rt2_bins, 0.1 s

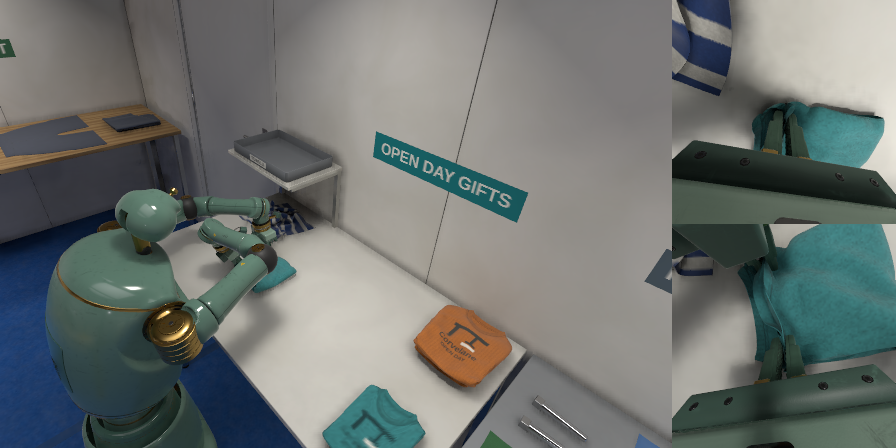R 494 128 22, 45 -6 -89, -1 -100 7, 7. L 609 128 21, 10 -11 -99, 1 -99 11, 6. Base. Camera -7 -930 997, 56 61 -56, 76 -65 5

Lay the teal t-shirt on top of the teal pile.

0 128 128 128 128 128 128 238 128 128 128 128 128 128 245 128 128 128
